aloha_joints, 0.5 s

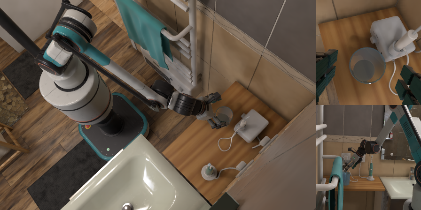R joints 68 40 138 24 61 -42, 410 -662 141, 50 -31 -81, -53 -85 0, 106. Torso joints 186. Camera 65 -864 1316, 14 34 -93, 72 -68 -14
[1.188, 0.698, 2.406, 0.426, 1.064, -0.736, 0.89, 0.186]

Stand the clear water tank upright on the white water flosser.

[1.190, 0.701, 2.404, 0.426, 1.065, -0.737, 0.89, 0.186]
